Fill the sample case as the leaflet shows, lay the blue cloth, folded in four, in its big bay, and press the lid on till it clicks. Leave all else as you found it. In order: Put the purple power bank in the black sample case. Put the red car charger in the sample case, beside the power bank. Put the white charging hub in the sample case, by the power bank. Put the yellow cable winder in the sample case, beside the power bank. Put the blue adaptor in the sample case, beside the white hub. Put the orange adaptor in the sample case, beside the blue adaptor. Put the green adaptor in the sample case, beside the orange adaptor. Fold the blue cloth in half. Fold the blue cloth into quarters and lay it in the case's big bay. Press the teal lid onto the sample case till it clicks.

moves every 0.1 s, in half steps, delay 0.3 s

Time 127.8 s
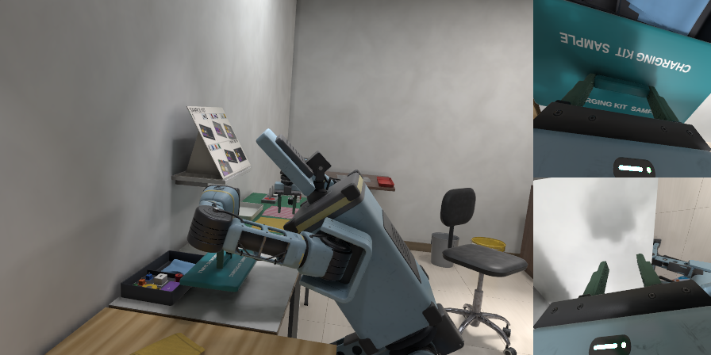C510 R529610688500600500600500491050e586590725 L467628580501600500522500598090e469575504

L394506509500502502500
L400510509500502500500e492508542
L418510506
L440508505
L468506504
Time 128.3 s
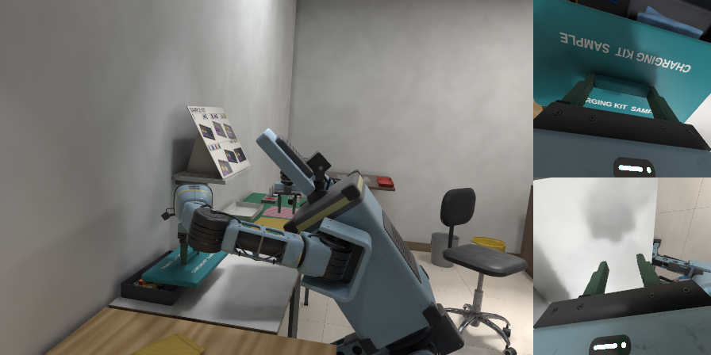C510 R529610688500600500600500491050e586590725 L439628582501600500523500597090e467579512

hold
hold
hold
L500510500500502502500
L500520500498502504500
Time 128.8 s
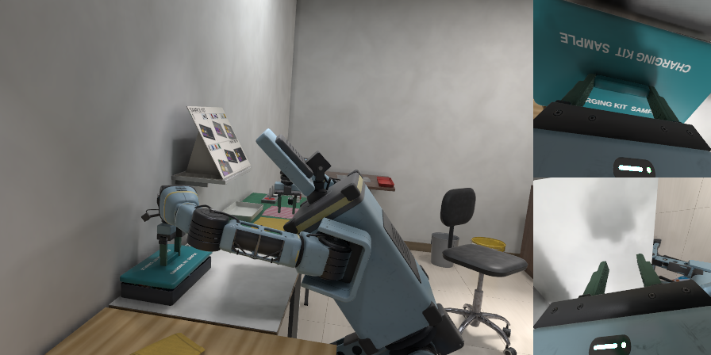C510 R529610688500600500600500491050e586590725 L428630583500600500524500597090e466580516

L500524500
L500520502
L500512500
hold
hold
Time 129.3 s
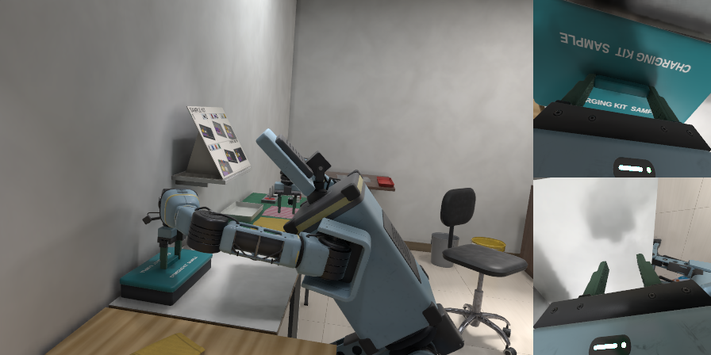C510 R529610688500600500600500491050e586590725 L428634583498600499525501597090e466582516

hold
L500510500
L500522500
L500532500
L500540500
L500540500
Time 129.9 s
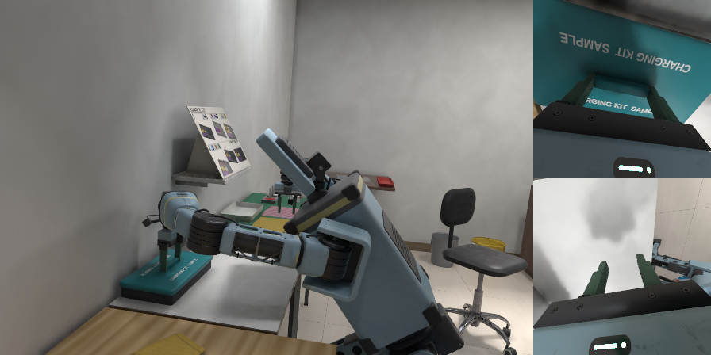C510 R529610688500600500600500491050e586590725 L428635583499600500525501597090e465583516

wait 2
L500524500
L500514500
L500502500e500494506
L500494500e502486506
L500492500
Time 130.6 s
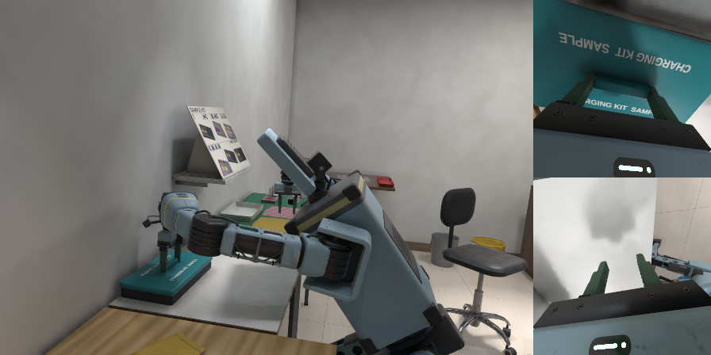C510 R529610688500600500600500491050e586591725 L428636583498600501525500597090e465584515

hold
hold
L502494500
L502498500498500500520
hold
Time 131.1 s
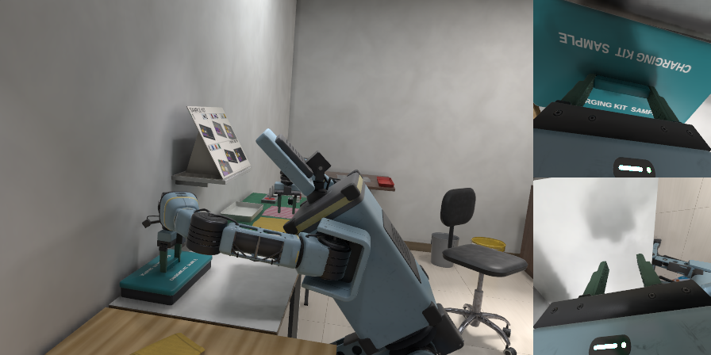C510 R529610688500600500600500491050e586590725 L428636583499600500524500597090e466582515

L500500498
hold
hold
hold
L500498500
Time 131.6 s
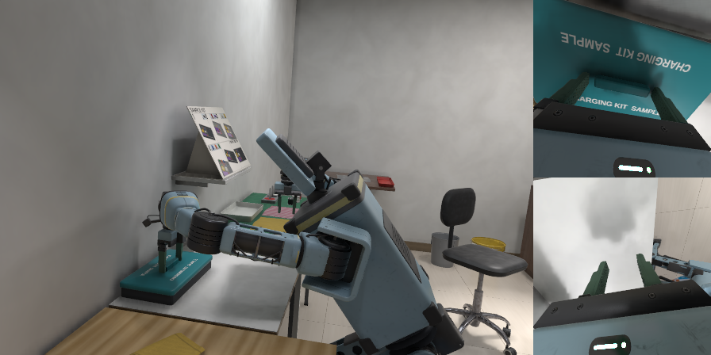C510 R529610688500600500600500491050e586590725 L428636583499600500524501597110e466582516

L502476500
L508450500
L536440492
L567444485
L589460477e512470453
L597472477e514472453
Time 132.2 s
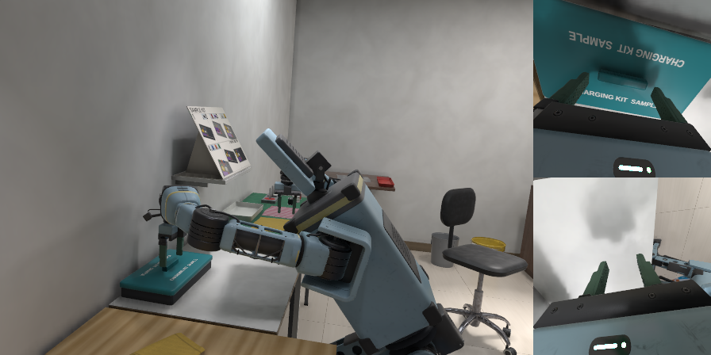C510 R529610688500600500600500491050e586590725 L431627582499600500525501597110e466578514

L601478477
L599478479
L581482482
L559488487
L532494492
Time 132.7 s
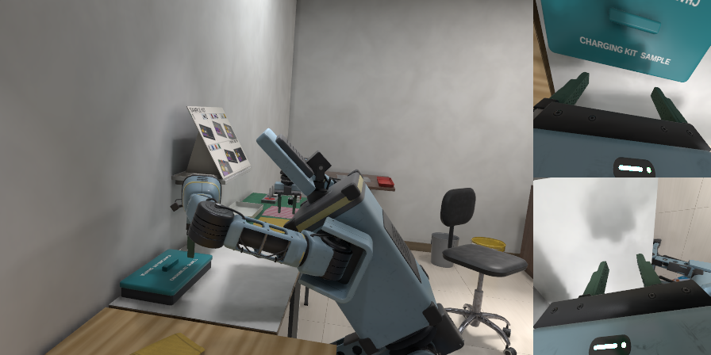C510 R529610688500600500600500491050e586590725 L456618577498600500525501597110e470572501

hold
hold
L500502500498500500500
hold
hold
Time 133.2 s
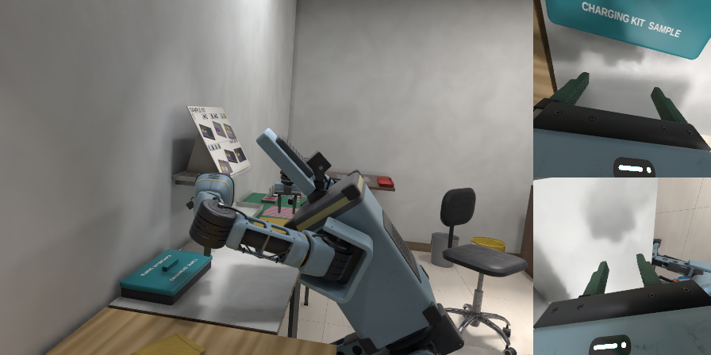C510 R529610688500600500600500491050e586590725 L464616575499600500524501597110e471571499

hold
hold
hold
hold
hold
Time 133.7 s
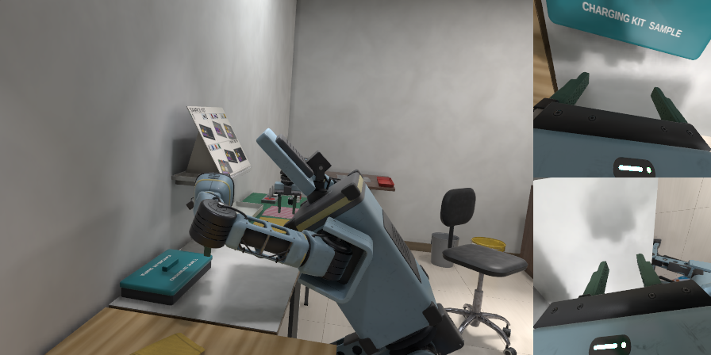C510 R529610688500600500600500491050e586590725 L464616575499600499525501597110e471571499

hold
hold
hold
hold
hold
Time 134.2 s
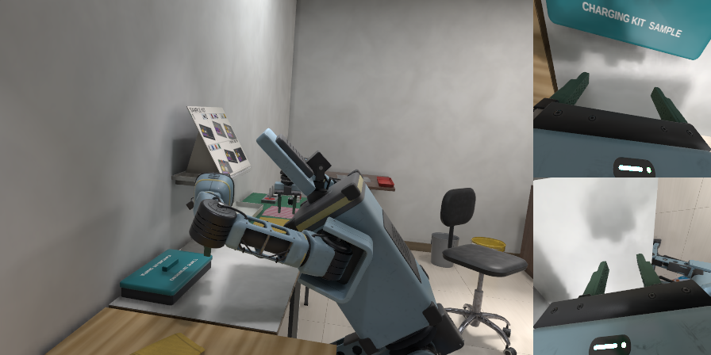C510 R529610688500600500600500491050e586590725 L464616575499600499525501597110e471571499

done
